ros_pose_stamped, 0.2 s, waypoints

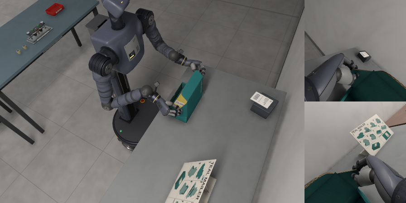R 508 -148 180, 76 49 -42, 54 -84 0, 0, tips 16 44 122, 24 54 124, 7 57 125, -10 43 56, -22 42 51. L 515 148 182, 74 -52 -42, -57 -82 0, 0, tips 13 -41 123, 21 -52 125, 6 -55 126, -10 -42 56, -22 -42 51. Base. Camera 805 -760 1255, -36 45 -82, 86 51 -10
right_pose: {position: {x: 0.5085, y: -0.1480, z: 0.1804}, orientation: {x: -0.809, y: -0.239, z: -0.515, w: 0.151}}
right_gripper: {position: 0.0000}
right_thumb: {thumb_x: 0.0155, thumb_y: 0.0436, thumb_z: 0.1218}
right_index: {index_x: 0.0237, index_y: 0.0538, index_z: 0.1242}
right_middle: {middle_x: 0.0074, middle_y: 0.0574, middle_z: 0.1255}
right_ring: {ring_x: -0.0101, ring_y: 0.0431, ring_z: 0.0559}
right_little: {little_x: -0.0221, little_y: 0.0421, little_z: 0.0507}
left_pose: {position: {x: 0.5151, y: 0.1485, z: 0.1823}, orientation: {x: 0.805, y: -0.255, z: 0.512, w: 0.161}}
left_gripper: {position: 0.0000}
left_thumb: {thumb_x: 0.0131, thumb_y: -0.0412, thumb_z: 0.1230}
left_index: {index_x: 0.0211, index_y: -0.0519, index_z: 0.1245}
left_middle: {middle_x: 0.0063, middle_y: -0.0547, middle_z: 0.1256}
left_ring: {ring_x: -0.0101, ring_y: -0.0421, ring_z: 0.0561}
left_little: {little_x: -0.0218, little_y: -0.0415, little_z: 0.0512}
base: {forward: 0.0000, left: 0.0000, turn_left: 0.000}

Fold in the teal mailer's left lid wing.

right_pose: {position: {x: 0.4934, y: -0.1335, z: 0.1773}, orientation: {x: -0.821, y: -0.196, z: -0.522, w: 0.124}}
right_thumb: {thumb_x: 0.0227, thumb_y: 0.0694, thumb_z: 0.1079}
right_index: {index_x: 0.0202, index_y: 0.0393, index_z: 0.1172}
right_middle: {middle_x: 0.0048, middle_y: 0.0373, middle_z: 0.1134}
right_ring: {ring_x: -0.0102, ring_y: 0.0433, ring_z: 0.0558}
right_little: {little_x: -0.0217, little_y: 0.0421, little_z: 0.0506}
left_pose: {position: {x: 0.4994, y: 0.1348, z: 0.1782}, orientation: {x: 0.817, y: -0.211, z: 0.520, w: 0.133}}
left_thumb: {thumb_x: 0.0197, thumb_y: -0.0709, thumb_z: 0.1071}
left_index: {index_x: 0.0198, index_y: -0.0381, index_z: 0.1181}
left_middle: {middle_x: 0.0042, middle_y: -0.0357, middle_z: 0.1147}
left_ring: {ring_x: -0.0106, ring_y: -0.0426, ring_z: 0.0556}
left_little: {little_x: -0.0215, little_y: -0.0415, little_z: 0.0511}
base: {forward: 0.0001, left: 0.0000, turn_left: 0.000}
